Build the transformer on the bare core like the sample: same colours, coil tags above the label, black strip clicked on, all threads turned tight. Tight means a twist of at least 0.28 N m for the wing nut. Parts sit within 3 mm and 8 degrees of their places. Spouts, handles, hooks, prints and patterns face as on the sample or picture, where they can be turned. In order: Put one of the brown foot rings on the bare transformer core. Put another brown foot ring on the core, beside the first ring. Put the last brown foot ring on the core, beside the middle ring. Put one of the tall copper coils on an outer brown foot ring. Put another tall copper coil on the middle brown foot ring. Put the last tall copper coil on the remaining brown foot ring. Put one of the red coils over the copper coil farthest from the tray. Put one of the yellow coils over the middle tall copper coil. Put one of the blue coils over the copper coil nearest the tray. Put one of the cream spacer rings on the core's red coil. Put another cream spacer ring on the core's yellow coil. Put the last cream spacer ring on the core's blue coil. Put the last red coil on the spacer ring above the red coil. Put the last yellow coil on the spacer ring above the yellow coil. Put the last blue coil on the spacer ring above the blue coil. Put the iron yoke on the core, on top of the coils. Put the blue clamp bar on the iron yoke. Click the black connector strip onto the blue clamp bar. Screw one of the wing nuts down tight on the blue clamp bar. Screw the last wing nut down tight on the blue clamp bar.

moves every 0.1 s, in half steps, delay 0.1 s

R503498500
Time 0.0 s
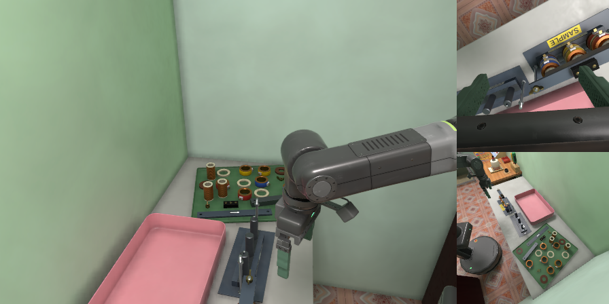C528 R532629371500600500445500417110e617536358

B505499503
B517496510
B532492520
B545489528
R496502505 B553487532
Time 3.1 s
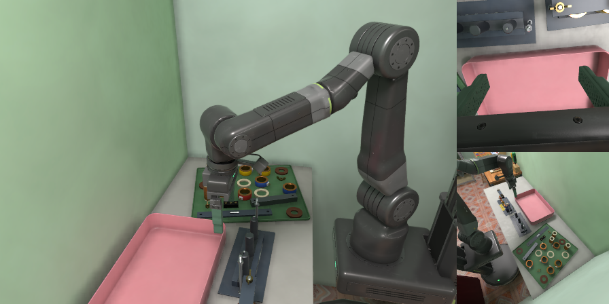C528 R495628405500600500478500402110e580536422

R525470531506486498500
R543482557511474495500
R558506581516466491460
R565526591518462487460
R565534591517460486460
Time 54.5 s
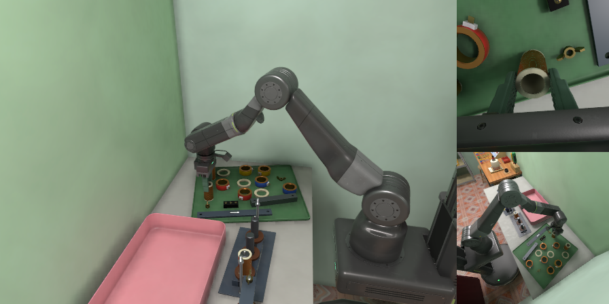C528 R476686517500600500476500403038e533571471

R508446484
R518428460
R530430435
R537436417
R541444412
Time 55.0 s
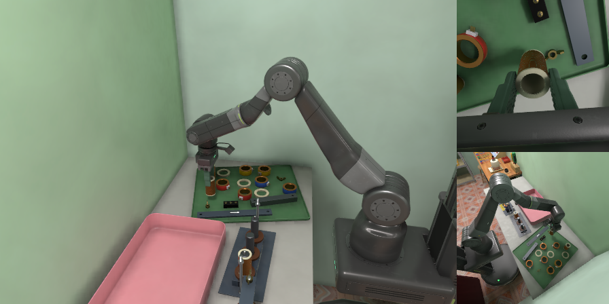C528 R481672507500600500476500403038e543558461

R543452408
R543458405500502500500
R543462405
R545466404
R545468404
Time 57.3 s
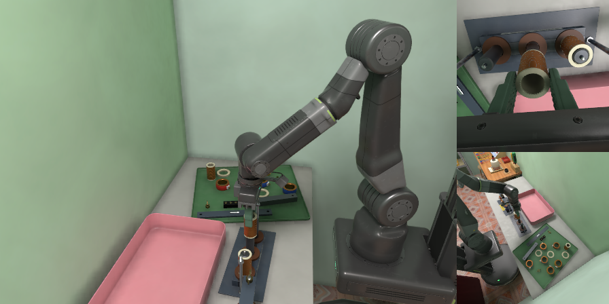C528 R513659435500600500475500403038e579536429

hold
hold
R502502499
R502506499
R502508499
R502510499
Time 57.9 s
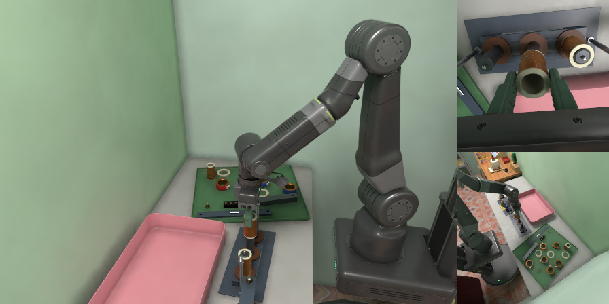C528 R513660435500600500475500403038e578536429

R501516502
R501524502
R500536500
R502546499
R503550500
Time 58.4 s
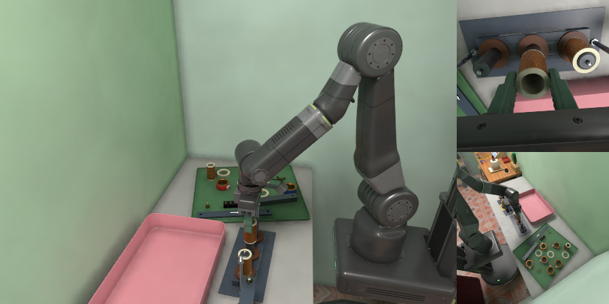C528 R513667435500600500475500403038e571538428

R503548500
R501538502
R501526502
R503512500
hold
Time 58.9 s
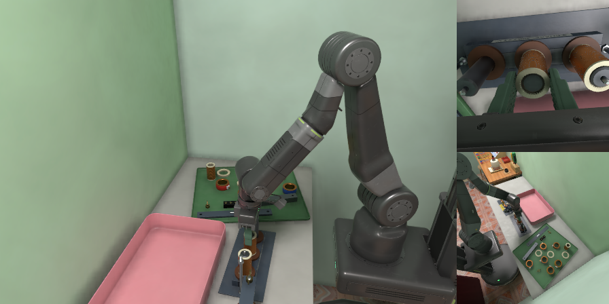C528 R513678435500600500474500403038e563542427

hold
hold
R501500502500500500510
R501500502500500500506
hold
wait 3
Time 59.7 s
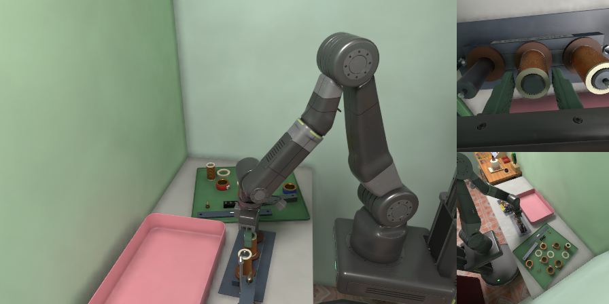C528 R513678435500600500475500403044e563542427

hold
hold
R500472500
R499446508
R492436537
R481444570
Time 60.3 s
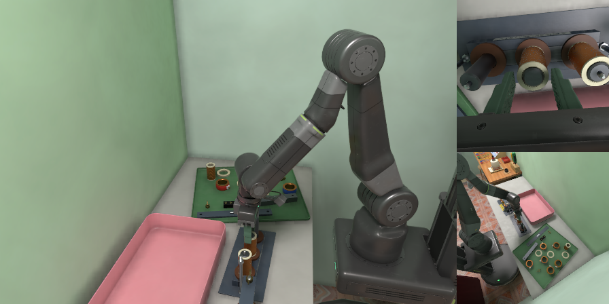C528 R513672436500600500475500403044e568540428

R472458591
R470470600500500500509
R470480602
R470484602
R471490604
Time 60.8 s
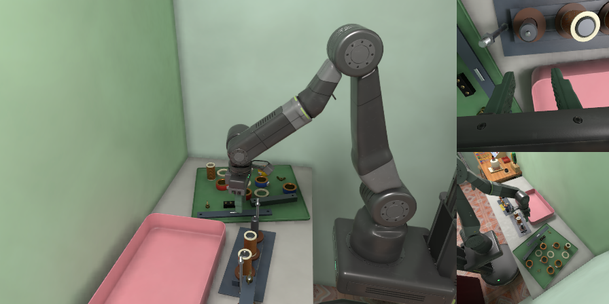C528 R505661461500600499475499403044e568540440

R471492604
R468494604
R468496604503498500500
R471498604
R471500604
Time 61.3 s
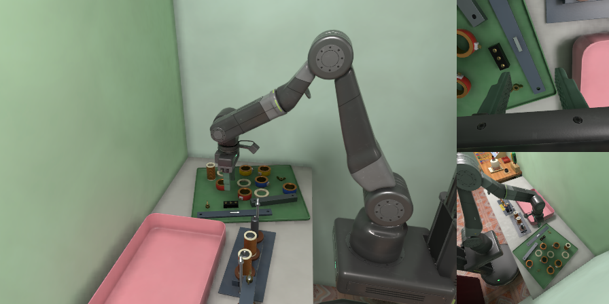C528 R497660489500600500475500403053e558546452

R470502602
R470504602
R470506602
R470508602
R471512601
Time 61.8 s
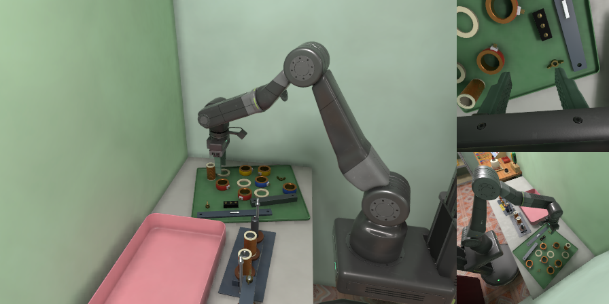C528 R488661518500600500475500403053e548556468

R471516601
R470520600
R471526597500498500500
R473536590
R476546581501500502500
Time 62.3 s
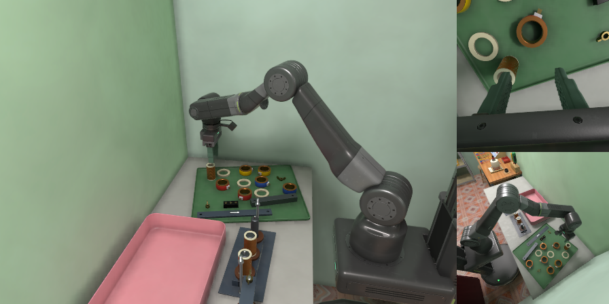C528 R481666542500600500476500403053e540570481

R484548553
R493542525
R499524506
hold
hold
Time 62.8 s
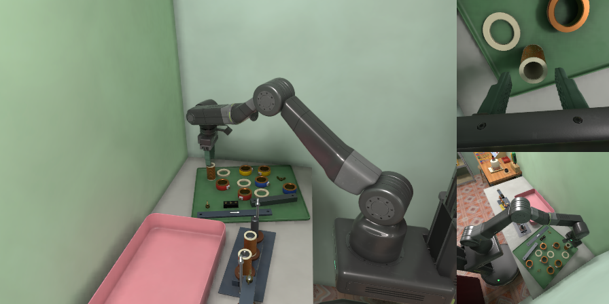C528 R477677555500600500476500403053e535584490

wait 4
R502496496
hold
hold
hold
R500508497
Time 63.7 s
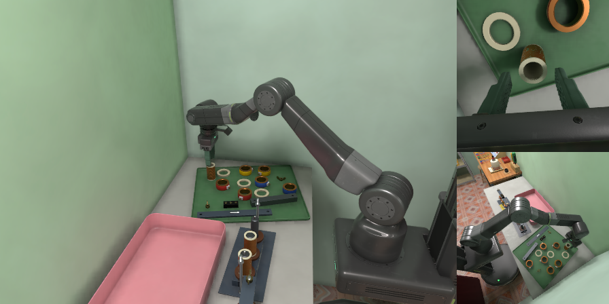C528 R477677555500600500476500403053e535583490

R500520497
R500530497
R502532499
R503526498
R503516498500500500460
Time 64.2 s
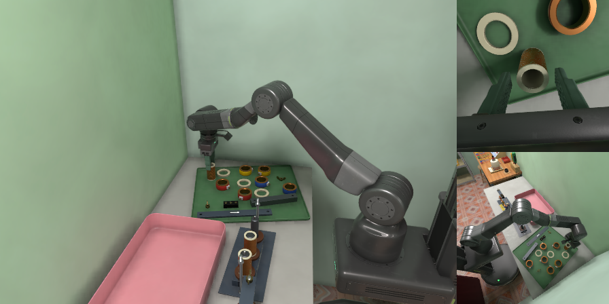C528 R477684554500600500476500403053e533586491

R502508499500500500460
R502504499500500500460
R500500497
R500498497500500500460
R500498497500500500490
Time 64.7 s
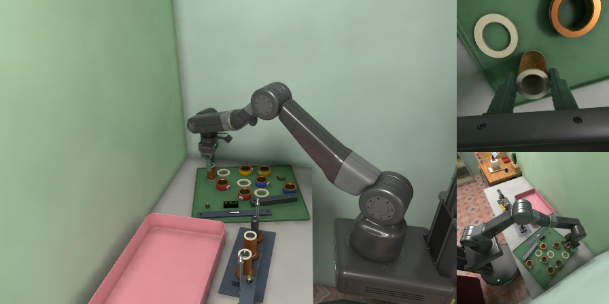C528 R477686554500600500476500403038e533587491

R502498499500500500490
R502498499500500500490
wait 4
R504472492
R507446483
R517426458
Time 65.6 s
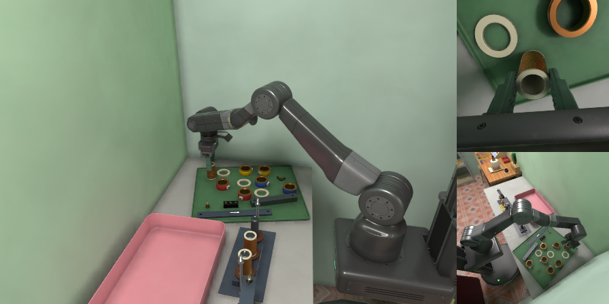C528 R478681553500600500476500403038e534584490

R527424434
R532428418
R535438411
R538446409
R539448406
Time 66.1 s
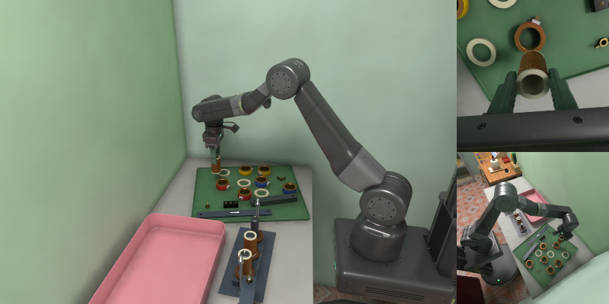C528 R486664533500600500476500403038e545562475

R540450405
R540454405
R539458403
R539460403500502500500
R541462402
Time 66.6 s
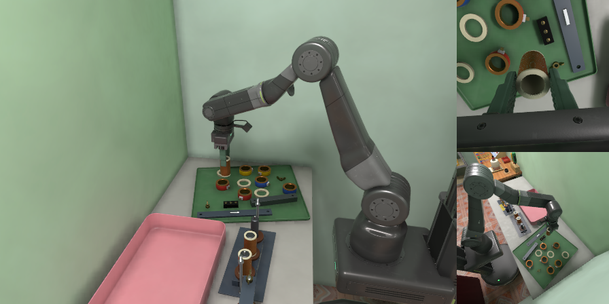C528 R496653507500600500475500403038e559547458

R542466401
R541470399
R541472399
R541476399
R543482398
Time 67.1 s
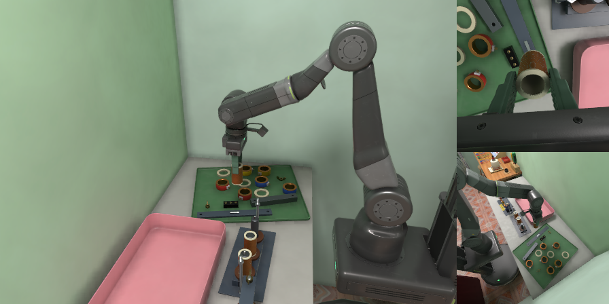C528 R507645481500600501475501403038e576537443

R543490398
R543502398
R537524407
R530544422
R520552452
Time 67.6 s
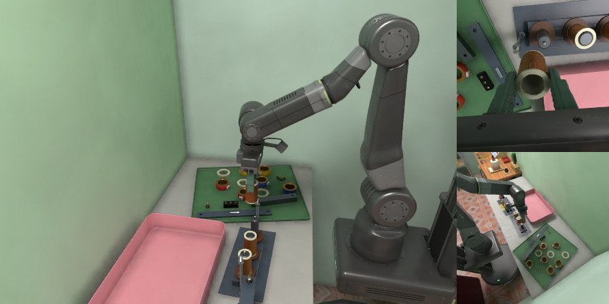C528 R517649456500600501475501403038e587534435

R509548479498502501500
R502528496
hold
R501500502
hold
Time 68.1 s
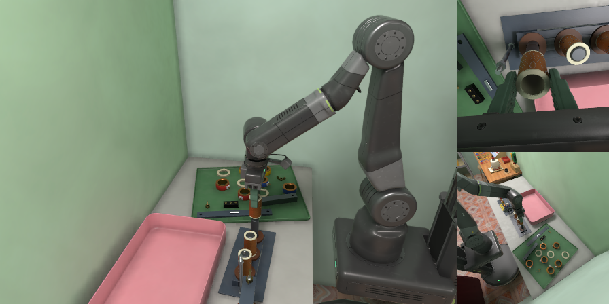C528 R518656453500600500474500403038e584535435

hold
R500508500
R502516499499498498500
R503516500
R501512502
R500510500
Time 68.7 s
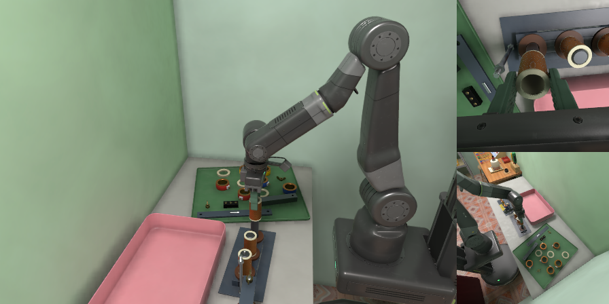C528 R518659453500600499475500403038e581535435

R502510499
R503514500
R502522499
R500534500
R502546499
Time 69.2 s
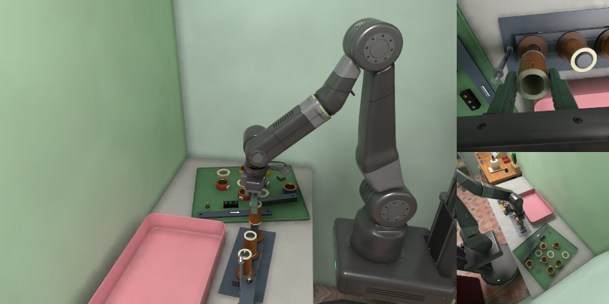C528 R518664453500600500475500403038e576537435

R503552500
R502550499
R502540499
R503528500
R503514500
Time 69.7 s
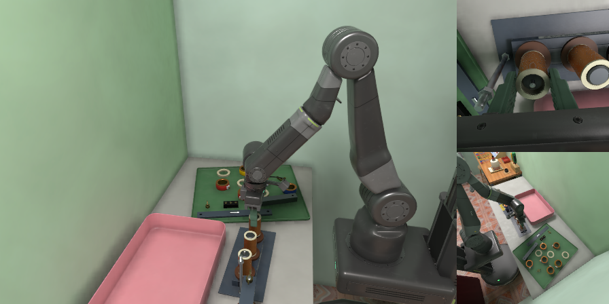C528 R518676453500600500475500403038e565541436

hold
hold
R502500499500500500510
R502500499500500500506
hold
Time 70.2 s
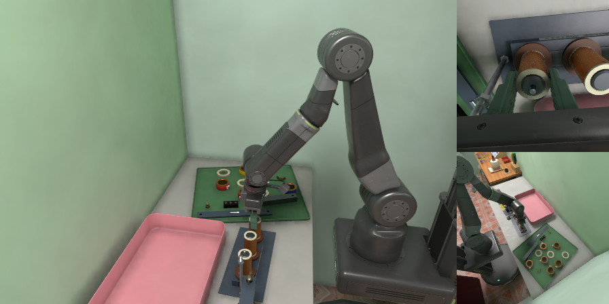C528 R518678453500600500475500403048e564541436

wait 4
R501498502
hold
R501500502
hold
hold
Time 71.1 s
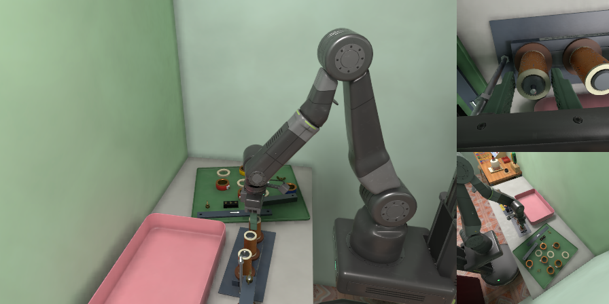C528 R518678454500600500475500403044e564541436

hold
R500474500
R500446500
R501420502
R503410508
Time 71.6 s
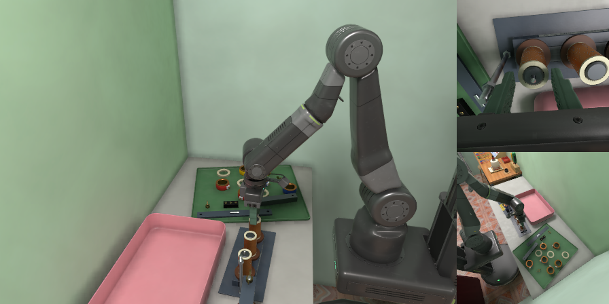C528 R518668454500600500475500403044e573538436

R500418534500492500500
R496438564502486499524
R492470589502482499500
R491498597500478500500
R491518602500478500500
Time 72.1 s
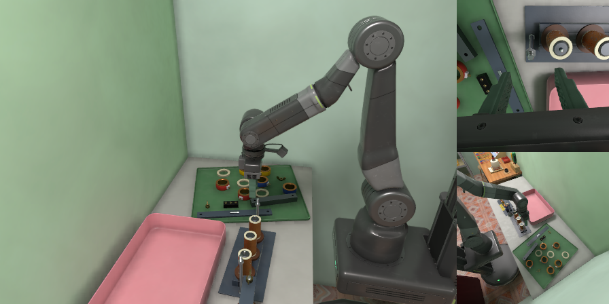C528 R517655471500600500488500401068e579536440

R492526599500478500500
R492536596501480502500
R493542593503480500500
R495548592503480500500
R492552589501480502500
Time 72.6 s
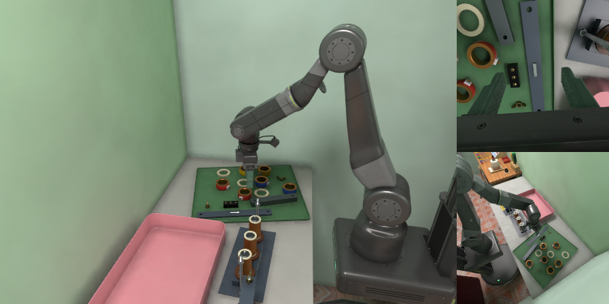C528 R515665497500600500507500400068e566542454

R493556586500482500500
R494562581502482499500
R495568570503484500500
R496570557501488502500
R499560537501492502500
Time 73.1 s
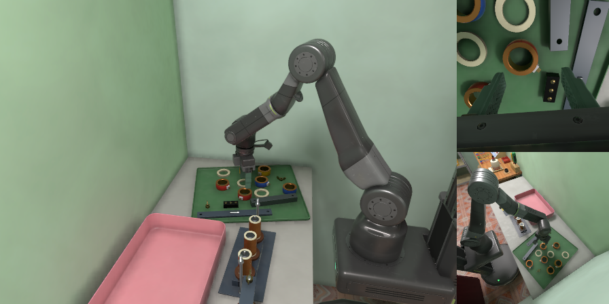C528 R513682517500600499522499402068e553554471

R500546517
R501524502
hold
hold
R502498499
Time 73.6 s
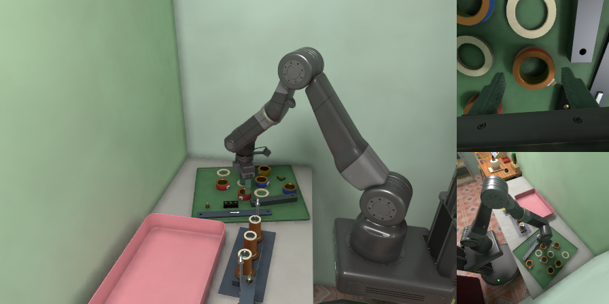C528 R513689519500600500524500403068e550558474

R502502499
R502514499
R500526497
R500528497
R502522499500500500460
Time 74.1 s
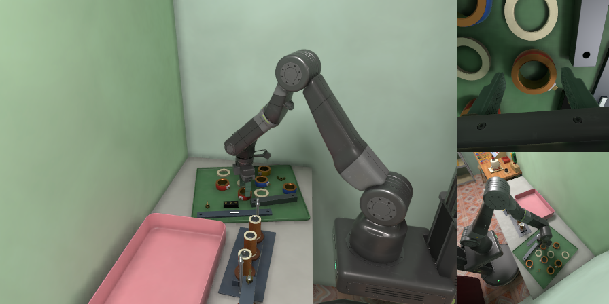C528 R513693519500600500524500403068e548560475

R502512499500500500460
R502506499500500500460
R500502497500500500460
R502500499500500500490
R500500497500500500490
R500500497500500500490
hold
R503500498
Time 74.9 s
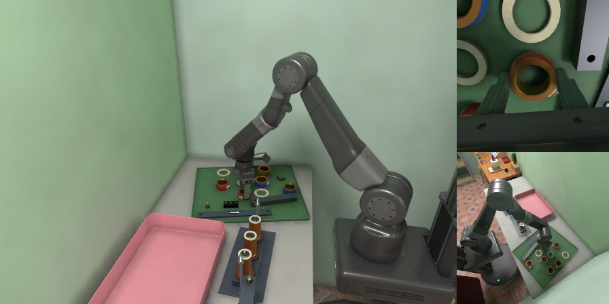C528 R513695520500600500524500403054e546562476

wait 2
R502472496500498500500
R501442492500496500500
R499414478500490500500
R499404461500482500500
R500406441500470500500
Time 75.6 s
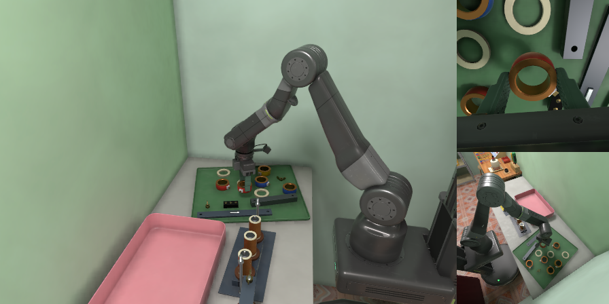C528 R512682517500600500529500404054e552556472

R498416425500462500500
R497428414500456500500
R497436406500452500500
R498444401500450500500
R499452398500448500500
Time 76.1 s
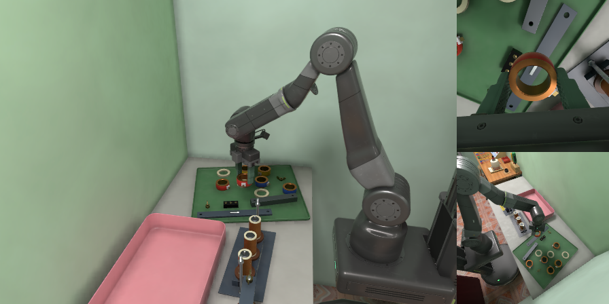C528 R511661492500600501566500425054e567541451

R497460396499446498500
R496464395497444500500
R497470392498444501500
R497476389498444501500
R497482389500444500500
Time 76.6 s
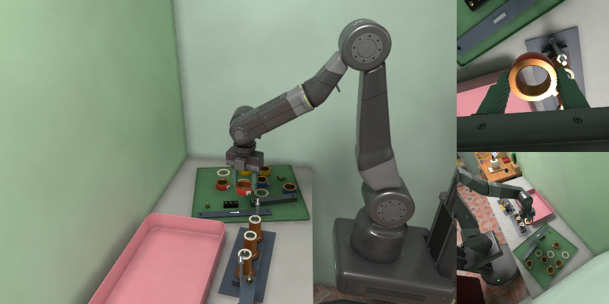C528 R510653467500600501593500463054e576537440

R494486389500442500500
R496494387499442498500
R496500387497442500500
R496510390498442501500
R495520393498444501500
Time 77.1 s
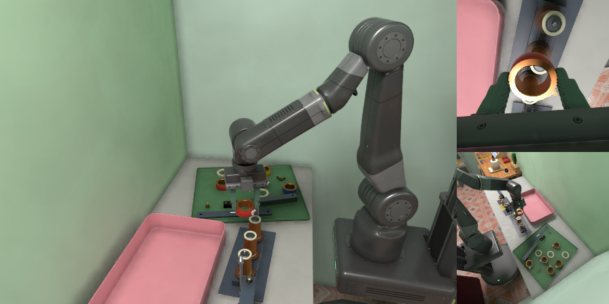C528 R509651435500600501598500520054e581535430

R495538400499450498500
R496552415497456500500
R497558448498472501500
R499552478498488501500
R499532496
